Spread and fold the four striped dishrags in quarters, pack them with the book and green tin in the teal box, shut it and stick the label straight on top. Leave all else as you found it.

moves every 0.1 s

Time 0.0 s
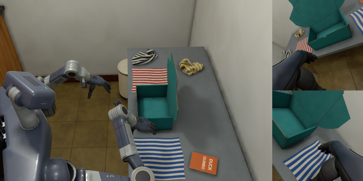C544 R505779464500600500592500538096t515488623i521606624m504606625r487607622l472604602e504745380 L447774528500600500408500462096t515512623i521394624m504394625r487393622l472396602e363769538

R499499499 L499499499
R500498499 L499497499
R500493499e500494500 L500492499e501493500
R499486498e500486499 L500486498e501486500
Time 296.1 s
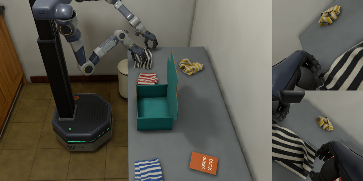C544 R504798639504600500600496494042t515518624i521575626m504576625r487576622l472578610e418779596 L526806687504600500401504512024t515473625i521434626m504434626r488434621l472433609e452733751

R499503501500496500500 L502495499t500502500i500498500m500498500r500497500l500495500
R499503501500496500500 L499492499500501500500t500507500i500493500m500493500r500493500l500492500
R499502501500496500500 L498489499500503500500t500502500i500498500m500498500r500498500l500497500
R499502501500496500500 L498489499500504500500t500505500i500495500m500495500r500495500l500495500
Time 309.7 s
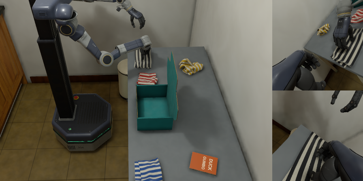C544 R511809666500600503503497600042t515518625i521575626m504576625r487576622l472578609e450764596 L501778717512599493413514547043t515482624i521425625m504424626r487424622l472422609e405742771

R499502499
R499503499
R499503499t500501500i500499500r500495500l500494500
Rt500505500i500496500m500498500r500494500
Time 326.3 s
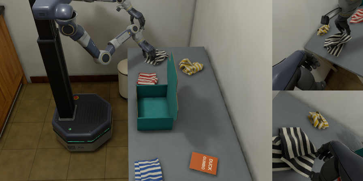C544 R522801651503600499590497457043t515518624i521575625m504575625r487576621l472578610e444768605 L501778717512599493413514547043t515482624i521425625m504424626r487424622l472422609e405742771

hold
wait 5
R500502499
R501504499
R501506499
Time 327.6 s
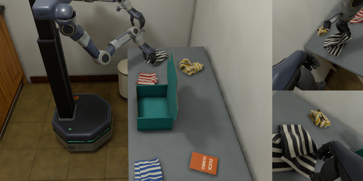C544 R523807650503600499590497457043t515518624i521575625m504575625r487576621l472578610e444768605 L501778717512599493413514547043t515482624i521425625m504424626r487424622l472422609e405742771

R499508499
R499506499e502499498
R499504499
R500502499
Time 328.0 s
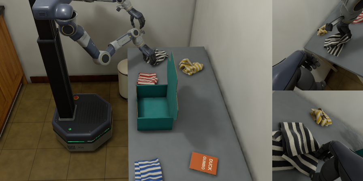C544 R523809650503600499590497457043t515518624i521575625m504575625r487576621l472578610e443768604 L501778717512599493413514547043t515482624i521425625m504424626r487424622l472422609e405742771

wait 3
R499500499
R499502499
R499503499t501501500
R499504499t501501500
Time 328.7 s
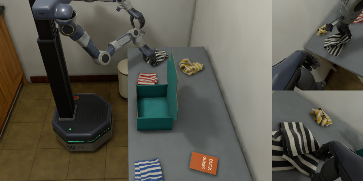C544 R523810650503600499590497457043t514518624i521575625m504575625r487576621l472578610e444768604 L501778717512599493413514547043t515482624i521425625m504424626r487424622l472422609e405742771

Rt501504500i500498500m500499500r500494500l500494500
Rt501510499i500495499m500497499
Rt502515498i500493499m500496499
R499503498t502515497i500493499m500496499r500498500l500497500
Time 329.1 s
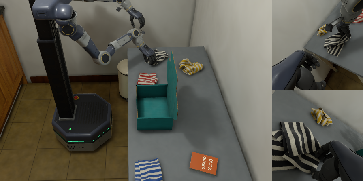C544 R523810651502600499590497457028t515528623i521570625m504572625r487570621l472572610e444768604 L501778717512599493413514547043t515482624i521425625m504424626r487424622l472422609e405742771

Rt501511498i500494500m500496500r500497500l500497500
Rt501507499m500496500r500496500l500496500
Rt500505499i500496499m500496500r500496500l500496500
R498503499t500505499i500495499m500496500r500496500l500496500
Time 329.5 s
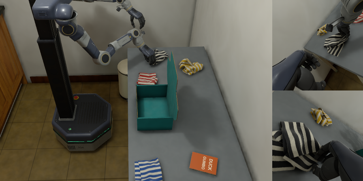C544 R523810650503600499590497457014t516537621i521565624m504567624r487566621l472568610e443768604 L501778717512599493413514547043t515482624i521425625m504424626r487424622l472422609e405742771

Ri500495499m500496500r500497500l500497500
Rt500503500r500497500l500497500
Rt500501500m500498500r500497500
R498503499t500498501i500499500l500497499
Rt499496502i500500501m500500501r500498500
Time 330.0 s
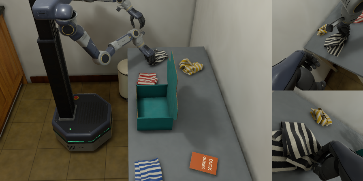C544 R523810650503600498590496457009t516539622i521561624m504564624r487561621l472563609e443768604 L501778717512599493413514547043t515482624i521425625m504424626r487424622l472422609e405742771

Rt499495502i500501501
R498504499t500500501i500499500m500499500r500499500
Rt500504499i500496499m500497500r500498500l500499500
R498504499t500506498
Ri500496499m500497500r500498500l501498500
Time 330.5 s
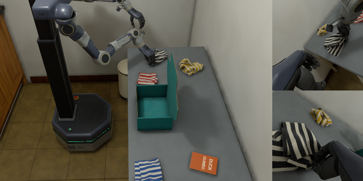C544 R523810650503600499590496457002t516542621i521558624m504561624r487559621l472561609e443768604 L501778717512599493413514547043t515482624i521425625m504424626r487424622l472422609e405742771

R498503499t500504499i500497500
hold
Rm500499500r500499500l500499500
Rt500503499i500497499m500498500r500498500l500498500
R498504500i500496499
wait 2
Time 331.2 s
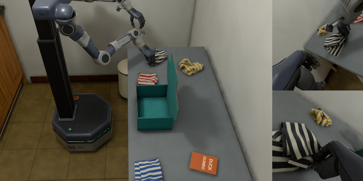C544 R523810650504600498590496456000t516543621i521557624m504558624r487556621l473558609e443768604 L501778717512599493413514548043t515482624i521425625m504424626r487424622l472422609e405742771

Rt500504499m500498500r500499500
Rl500499501
hold
Ri499496499r500499500
R497503499500499501500t501505499l500499500 L500500498
R497501498500497501500m500498500 L502501497501499500500
R497498496500495501500 L505502496501498500500
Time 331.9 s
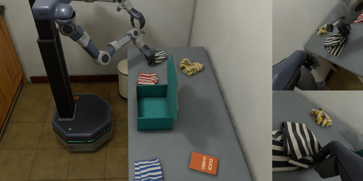C544 R523810650503600498591496458000t516544622i520557624m504558624r487555621l473557610e443768604 L502779717512599494413514547043t515482624i521425625m504424626r487424622l472422609e406742770

R497494494501493501500t501506498i500495499m500497499r500499500l500499500 L507503494500497501500
R497492493501492500500i500496499l500498500 L509504492500496501500
R498493492500491500500i500495499m500498500r500498500 L510506490501495501500
R499494493500490500500 L510507489501495501500
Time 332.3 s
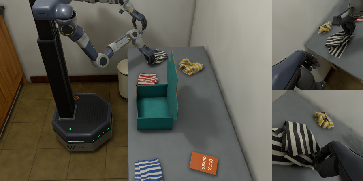C544 R522807647503600499595497469000t516546621i521556624m504555624r487554621l472555610e440770600 L506781714511599495410512542043t515482624i521425625m504424626r487424622l472422609e411743769

R500495493500490500500t501505498 L511508488501495501500
R500496493500491499500i500494498m500499500r500499500l500499500 L511510487501494501500
R500497493500492500500 L510510487501494501500
R500498494500493500500t499496503i500497501m500497501r500495500l500494500 L507507489500496501500
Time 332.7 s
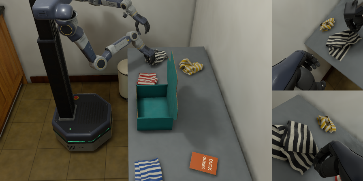C544 R522806645503600499599497483000t516545621i521555625m504554624r487552621l472554610e438772596 L511785709509600497406509534043t515482624i521425625m504424626r487424622l472422609e419747765

L503503495500498500500
R499499499t500498502i500496500m500497501r501500500l500500499 L500500499
Rt500501500m500499500r500502500
Rt501507498i500494498m500498499l500503500
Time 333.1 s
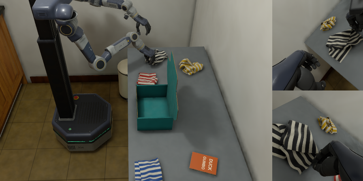C544 R522806644503600499599497486000t515541624i521553626m504551625r488550621l472552609e437772596 L512786708509600497406509532043t515482624i521425625m504424626r487424622l472422609e420747764

R499498500500501500500t501505498i500496498m500500499r500502500l500502500
R499495500500503500500t500502499i500498499m500501500r500502500l500502500
R498493502500506499500t500491500i500511501m500509500r500511500l502506500
R497491504500509499500t500493501i500507500m500506501r500506500l500506500
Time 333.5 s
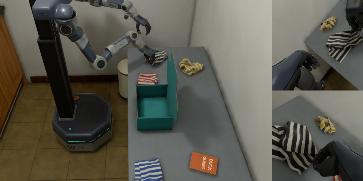C544 R522804645503600499598497482000t515541624i521554626m504554625r488554622l473555609e438771597 L512786708509600497406509532043t515482624i521425625m504424626r487424622l472422609e420747764

R497493507500511500500t500490501i500509500m500509501r500509500l500510500
R497497509501512500500t500492500i500506499m500508500r500507500l499509500
R498500511500513500500m500506500l500507500
R498502513500513500500
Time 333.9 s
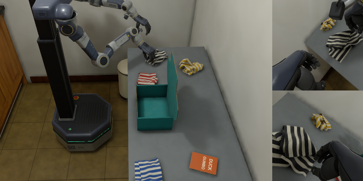C544 R521803649503600499593497464019t515530624i521564625m504564625r488564621l472566609e442769602 L512786708509600497406509532043t515482624i521425625m504424626r487424622l472422609e420747764

R498502513500511500500
R498503511500509500500
R498505506500506500500
R499506502500503500500
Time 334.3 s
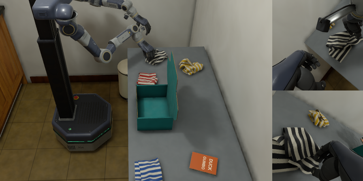C544 R521804654503600498587496451021t515529624i521565625m504565625r487565622l473567609e445767608 L512786708509600497406509532043t515482624i521425625m504424626r487424622l472422609e420747764

R499508499
R499510499
R499509499
R499507499
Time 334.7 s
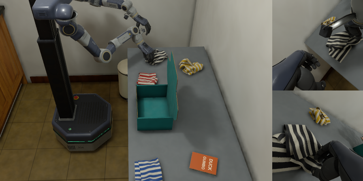C544 R521809654503600498587497450021t515529624i521565625m504565625r487565622l473567609e445767608 L512786708509600497406509532043t515482624i521425625m504424626r487424622l472422609e420747764

hold
R499501500
hold
hold
R499500498500499500500
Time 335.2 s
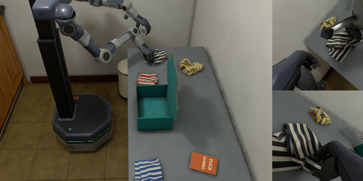C544 R521810654503600498587497451020t515529624i521565625m504565625r487565622l473567609e444767608 L512786708509600497406509532043t515482624i521425625m504424626r487424622l472422609e420747764

R498500496500497500500t501499501
R497500494500494500500
R496500492500493500500
R495500490500492500500
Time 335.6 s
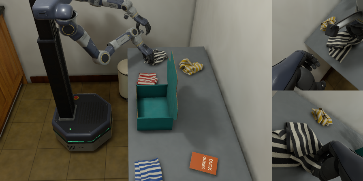C544 R520809652503600498590497457020t516529625i521565625m504565625r487565622l473567609e442769605 L512786708509600497406509532043t515482624i521425625m504424626r487424622l472422609e420747764

R495501490500491499500t499499500
R495501490500490499500
R495501490500490500500
R495501490500491500500t498499500
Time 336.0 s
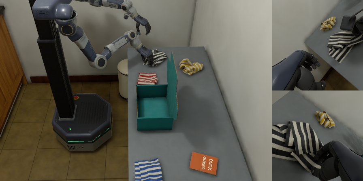C544 R519809648504600499596496471020t516529624i521565625m504565625r487565622l473567609e437772600 L512786708509600497406509532043t515482624i521425625m504424626r487424622l472422609e420747764

R495501490500491500500
R495501490500490500500
R495501490500490500500t498498500
R495501490500491500500
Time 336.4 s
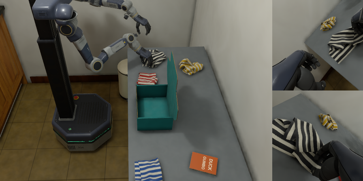C544 R517809644504600500599496485020t515530624i521565625m504565625r487565622l473567609e431775596 L512786708509600497406509532043t515482624i521425625m504424626r487424622l472422609e420747764

R495501490500491500500
R495501491500491500500
R496501492500492500500
R497501493500494500500
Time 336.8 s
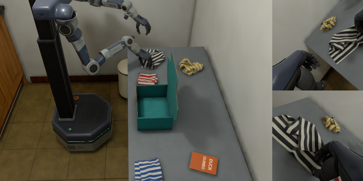C544 R515810641504600500600496498020t515529624i521565625m504565625r487565622l473567609e426777593 L512786708509600497406509532043t515482624i521425625m504424626r487424622l472422609e420747764

R497501495500496500500
hold
Rt500498501
hold
hold
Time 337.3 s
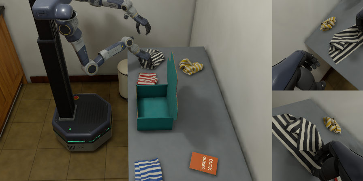C544 R515809640504600500600496502020t515529624i521565625m504565625r487565622l473567609e425777593 L512786708509600497406509532043t515482624i521425625m504424626r487424622l472422609e420747764

R499500499t500497501m500501500e503499497 L501501497
R499499499t500496501i500501501m500502500r500501500l500501500 L503503494500499501500
R500498498t500496500 L505505492500498501500
R500496499500499500500t500495500i500502500m500502500r500502500l500502500 L507507490500498501500
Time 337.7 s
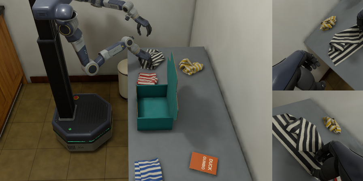C544 R515809640503600500600497502025t515526625i522566626m504566626r487566622l472568609e425777592 L514788705508600497405508531043t515482624i521425625m504424626r487424622l472422609e422748763

R500495499r500502500l500502500 L507509487501498501500
R500496498500500500500t500498500i499503500m500503500r500503500l500503500 L508510486501498501500t500499500i500501500m500501500
R500497498t500500499 L509510486500498501500
R500497498t500499500i500504500m500503500r500504500l500504500 L509510486500497501500r500501500l500501500
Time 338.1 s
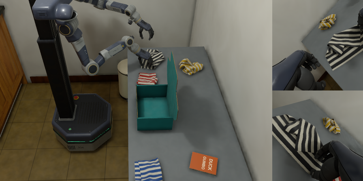C544 R515808639503600500600497503030t515524625i521569626m504569626r487569622l472571609e426777592 L518793699506600498404506528041t515482624i521426625m504425626r487424622l472422609e428750758

R500497498 L509509485501497501500
R500498498500501500500t500497500i500503500m500503500r500503500l500504500 L509509485501497501500t500499500
R500498498i500502500r500502500 L509509486500498501500
Rt501498500i500502500m500503500r500502500l500502500 L509510486500498501500
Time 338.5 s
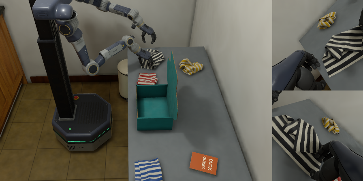C544 R515807639503600500600497502036t514521625i521572626m504572626r487573622l472575609e426777592 L522798693503600499403504524041t515481624i521426625m504425626r487425622l472423609e435752753

R500499498500501500500t501498500i500502500r500502500 L508510487500498500500
R501499497l500501500 L507511488500498500500e512500490
R501499498500501500500 L506512489500498500500
R500500498500501500500 L505511491
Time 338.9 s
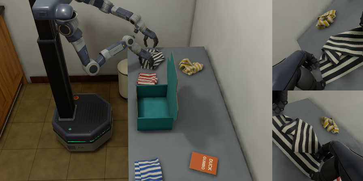C544 R516807638503600500600497500039t515520625i521574626m504574626r487575622l472576609e427776592 L526803688503600499402503521041t515481624i521426625m504425626r487425622l472423609e440752748

R500500498500501500500 L504508493500499500500
L502505496
L500503498
hold
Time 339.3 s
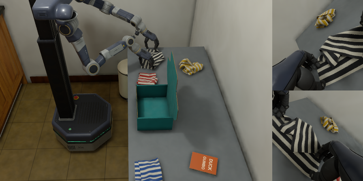C544 R516807638503600500600497499039t515520625i521574626m504574626r487575622l472576609e427776592 L527806686503600499402503520041t515481624i521426625m504425626r487425622l472423609e441753746

hold
hold
R499501500 L499501499500500499500
R499502500 L499503499
R499503500 L499505499
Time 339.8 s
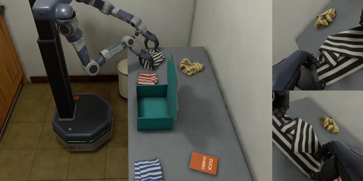C544 R516808638503600500600497499039t515520625i521574626m504574626r487575622l472576609e427776592 L527807686504600499402504520041t515481624i521426625m504425626r487425622l472423609e441754745

R500504501500501499500 L499506499
R500504501 L499506499
R499503500 L500505499
hold
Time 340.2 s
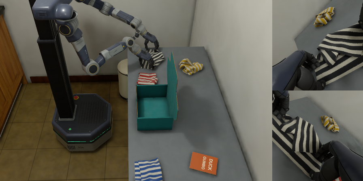C544 R517809638504600500600496499039t515520625i521574626m504574626r487575622l472576609e426777592 L527809686503600499402504520041t515481624i521426625m504425626r487425622l472423609e440755744

hold
L499499500
R499500500
hold
R499501500 L499500499
L499501499
R499502499 L499502500
Rt500501500i500499500m500499500r500496500l500497500 Lt500497500i500503500m500503500r500503500l500503500
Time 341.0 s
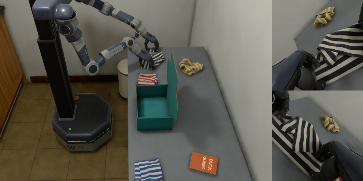C544 R517809638504600500600496499039t515520625i521574626m504574626r487575622l472576609e426777592 L527809686504600499402504520040t515481624i521426625m504425626r487425622l472423609e440755744

R500503499t500507499i500497499m500498499r500493500l500494500 L499502500t500495499m500502499r500506500l500506500
Rt501512498i500494499m500497499l500494500 Lt501489498i500506499m500503499r500506500l500506500
Rt501516497i500493499m500496499 Lt501485497i500507498m500504499r500505500l500505500
Ri500494499m500496499l500498500 L500502500i500506499
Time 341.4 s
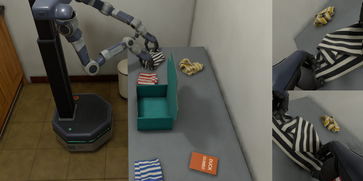C544 R517810638504600500600496499025t516530623i521568625m504571625r487568622l472570609e427776592 L527810686503600499402504520026t515471623i521432624m504429625r488432622l472430609e440755744

R499502500t500508498i500495499m500496499r500498500l500497500 Lt501492499i500505500m500504500r500503500l501503500
Rt500505499i500496499m500496500r500497500l500496500 L499501500t500495499i500504500m500504500r500503500l501503500
R498501500i500497500r500497500 Lr500504500l500503500
R499502499t500500501r500497500l500498500 L498502500t500500501m500503500r500504500l500504500
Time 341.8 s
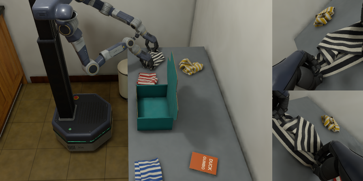C544 R517810638504600500600496499012t516538621i521563624m504567624r487565622l472566609e426777592 L527810686504600499402504520012t516463621i521437624m504434624r488435622l473433609e440755744

Rt500497502i500500501m500499501r500497500l500498500 Lt500503501
Rt499495502i500501501r500497500l500497500 Lt500505502i500499501r500502500
Rm500499501r500497500 Lm500500501r500502500l500502500
Rl500498500 L499503500t499505502
Rt499494501i500501500r500501500l501500500 L499503500r500499500l500499500
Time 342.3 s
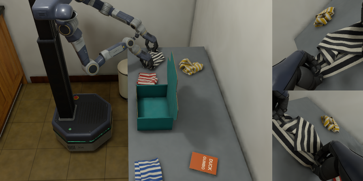C544 R517810638504600500600496499013t516536622i521563625m504565625r487561622l472563609e426777592 L527810686504600499402504520014t516465623i521437625m504436625r488439622l472437609e440755744

Rt499494502i500500501m500498500r500503500l500502500 Li500500501m500502501r500497500l500497500
R498504500t500499501i500499500m500499500r500499500l500499500 Lt500501501i500501500m500501500r500501500l500501500
Rt500504499i500496499l500499500 L498502500t500495499i500504499m500502500l500503500
R498503499t501509498i500494498m500497499l500498500 Lt501490497i500506498m500503499r500504500l500504500
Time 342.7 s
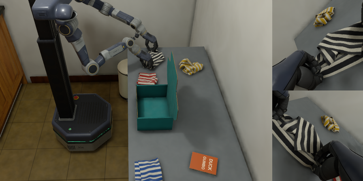C544 R517810638504600500600496499010t516537622i521561624m504564625r487561622l472563609e426777592 L527810686504600499402504520009t515463623i521440624m504437625r488440622l472438609e440755744

R499503499 L499503500
Rr500499500l500499500 Li500504499
Rt500503499i500498500m500498500r500498500l500499500 Lm500501500r500501500l500501500
Rt500503499l500498500 Lt500497499
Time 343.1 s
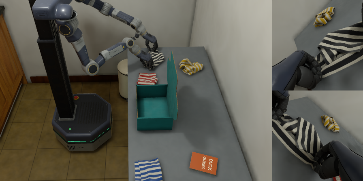C544 R517810638504600500600496499002t516543621i521558624m504562624r487559622l472561609e426777592 L527810686504600499402504520002t516458621i521443624m504440624r488442622l472440609e440755744

Ri500497499m500498500 Lt500496499m500501500r500501500
Rt500504499r500499500 Ll500501500
Rm500498500l500499500 L499503500i500503499m500501500r500501500
R499503500 Lt500496499m500501500
Lm500501500
Ri499496499r500499500
Ll500501500
Lm500501500
R498503499i500496499 Lr500501500
Rt501504499l500499500
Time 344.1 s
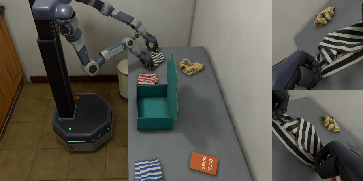C544 R517810638505600500600495499001t516543621i521558624m504560624r487557622l472559609e426777592 L527810686504600499402504520000t516457621i521443624m504440624r488444622l472442609e440755744

Rm500498500
hold
R499501499t500505498i500495499r500499500 L498501500i500504499
R499498499 L498498500
R499495500501499501500m500498500 L498494500m500501500
R499490500m500498500r500499500l501499500 L499490500t500495498m500501500
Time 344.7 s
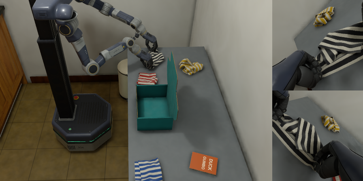C544 R517809638503600500600497499000t516543622i521558624m504559624r487556622l472558609e426777592 L527809686503600499402504520000t516457621i521443624m504441624r488444622l472442609e440755744

R500486499500499500500t501506498 L499487500m500501500
R500485499500498500500i500495498 L498485500
R500484499500498501500r500499500l500499500 L498483499
R501482499500498501500 L498482499501500501500l500501500
